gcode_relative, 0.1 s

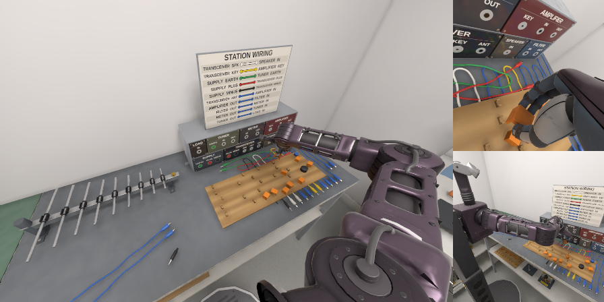R 451 -480 985, 0 0 -100, 54 -84 0, 18, tips 13 24 104, 20 55 105, 5 54 105, -9 35 47, -18 35 43. Base. Head -28 42. Camera 124 -43 1454, 65 -35 -67, -47 -88 0

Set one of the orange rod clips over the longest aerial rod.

G91 G1 X0.0 Y0.0 Z0.0 A0.0 B0.0 C0.0 S3.4
M100 (base) -0.1 6.4 1.0
